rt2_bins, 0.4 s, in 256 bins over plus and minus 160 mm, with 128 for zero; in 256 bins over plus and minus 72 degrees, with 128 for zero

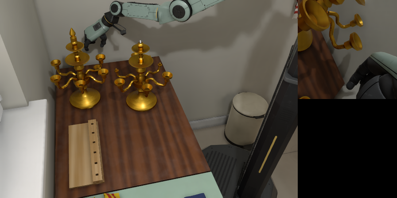R 865 36 168, 34 -23 -91, 57 82 1, 41, tips 20 14 149, 20 97 150, 8 52 90, -13 49 79. Base. Camera 12 1094 1009, 33 -66 -68, -89 -45 0

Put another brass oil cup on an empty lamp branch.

0 128 128 98 128 128 128 165 128 128 128 128 128 128 128 128 128 128 128 128 128 128 128
